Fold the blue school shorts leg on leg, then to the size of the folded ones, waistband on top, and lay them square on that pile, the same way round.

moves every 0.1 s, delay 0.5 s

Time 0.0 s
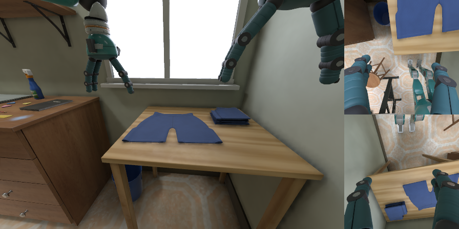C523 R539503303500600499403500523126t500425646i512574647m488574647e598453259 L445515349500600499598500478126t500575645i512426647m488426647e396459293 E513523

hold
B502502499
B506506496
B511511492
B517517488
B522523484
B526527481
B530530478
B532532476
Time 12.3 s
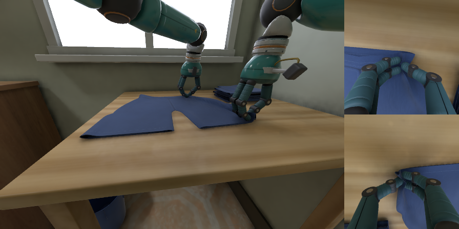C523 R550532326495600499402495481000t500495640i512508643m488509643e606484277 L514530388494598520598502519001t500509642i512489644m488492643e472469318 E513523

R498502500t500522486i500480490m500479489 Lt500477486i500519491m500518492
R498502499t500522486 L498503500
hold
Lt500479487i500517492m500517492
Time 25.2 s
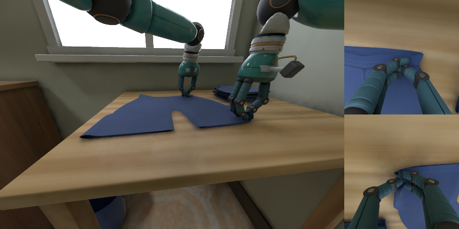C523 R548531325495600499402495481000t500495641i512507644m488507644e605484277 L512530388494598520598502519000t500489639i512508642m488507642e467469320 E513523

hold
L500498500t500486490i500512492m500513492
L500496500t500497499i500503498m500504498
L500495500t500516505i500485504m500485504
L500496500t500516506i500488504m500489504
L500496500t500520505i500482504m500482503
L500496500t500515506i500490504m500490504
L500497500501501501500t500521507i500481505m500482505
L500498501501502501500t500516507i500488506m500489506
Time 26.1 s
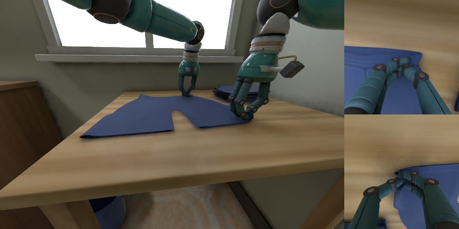C523 R548531325495600499402495481000t500495641i512507644m488507644e605484277 L512528388494598520598502519000t500490640i512506643m488506643e467468320 E513523

L502498501502504502500t500522507i500479506m500480506
L505497501503506503500t500517507i500487506m500488506
L507498502503506503500t500522507i500478506m500479506
L508498504503506503500t500517507i500485507m500485506
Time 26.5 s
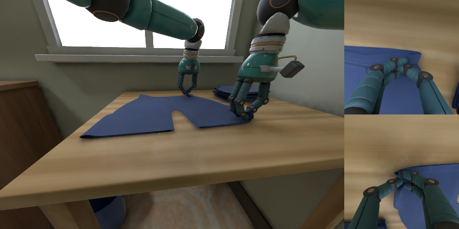C523 R548531325495600499402495481000t500495641i512507644m488507644e605484277 L512527388494598520598503519000t500493638i512504641m488504641e467467320 E513523

L509498504504507503500t500524507i500476507m500476507
L508498503504506503500t500519508i500484507m500483507
L508499503503506503500t500525507i500475507m500475507
L507499504503506503500t500520508i500481508m500481508
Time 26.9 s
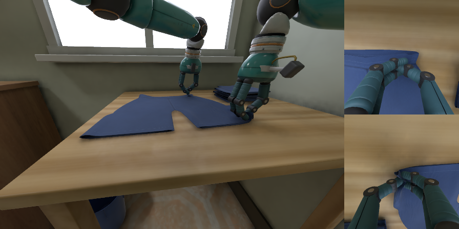C523 R548531325495600499402495481000t500495641i512507644m488507644e605484277 L513526388492597524599505512000t500494637i512505640m488504641e467467320 E513523

L506500502504506503500t500527508i500473508m500473508
L504500501504506503500t500533508i500468509m500468509
L501501501502504502500t500534508
L500502501t500534508
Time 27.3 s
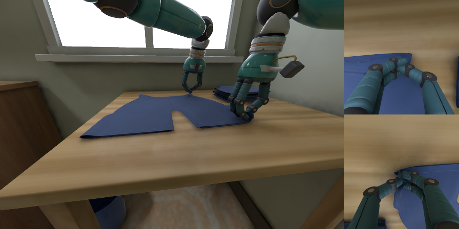C523 R548531325495600499402495481000t500495641i512507644m488507644e605484277 L517525390490595529599509504000t500496636i512504640m488504640e471466318 E513523

L500505500t500516502i500482502m500482502
L500506500t500505501i500492500m500492500
L500507500i500496500m500496500
L500507500t500499501i500500499m500500499
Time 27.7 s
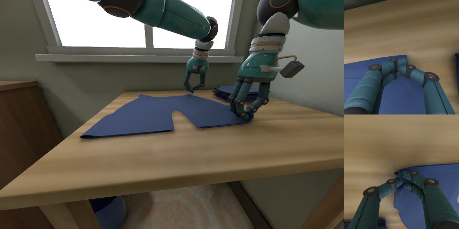C523 R548531325495600499402495481000t500495641i512507644m488507644e605484277 L519525391489593535599514495000t500506638i512496642m488496642e474467317 E513523

L500505499t500498501
hold
L500501500i500501500m500501500
Lt500498500
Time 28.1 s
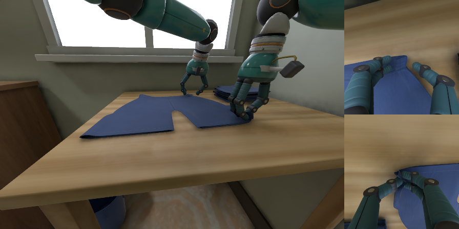C523 R548531325495600499402495481000t500495641i512507644m488507644e605484277 L519527391489593535599514495046t500532644i512470648m488470648e474468317 E513523

hold
Lt500497501i500503500m500503500
L499501500t500494499i500506498m500506498
L498502500t500486497i500512497m500513497
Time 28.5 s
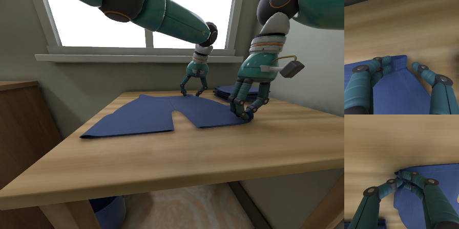C523 R548531325495600499402495481000t500495641i512507644m488507644e605484277 L519528391489593535599514495043t500531645i512471647m488471647e474468317 E513523

L497502500499500501500t500476491i500520494m500520494
L498501501t500478491i500519494m500519494
L499500500499500501500t500487496i500512497m500513497
L499501500t500499502i500503501m500504501
L498501500499500501500t500505504i500497503m500499502
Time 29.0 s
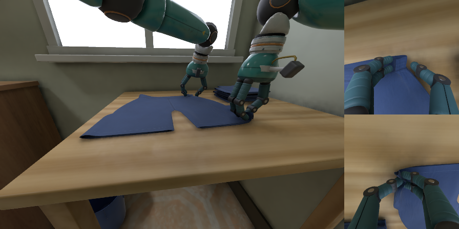C523 R548531325495600499402495481000t500495641i512507644m488507644e605484277 L519529391489593535599514495035t500526645i512475646m488475646e474469317 E513523

Lt500505504m500499502
L498501501t500506504i500496503m500497502
L498502501499500501500t500507504i500495502m500495502
L497503501t500508503i500494502m500494502
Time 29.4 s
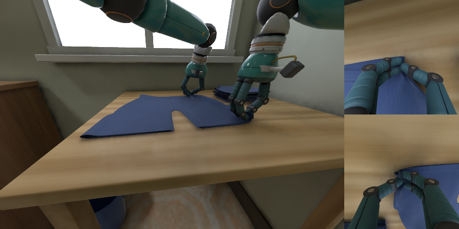C523 R548531325495600499402495481000t500495641i512507644m488507644e605484277 L518529391487593533599515495000t500506638i512493641m488491642e475469317 E513523

L498503500499499501500t500505503i500497502m500496502
L497503500t500498500i500502500m500501501
L497504500499500501500t500490497i500509497m500507498
L496504501t500480490i500518492m500516493
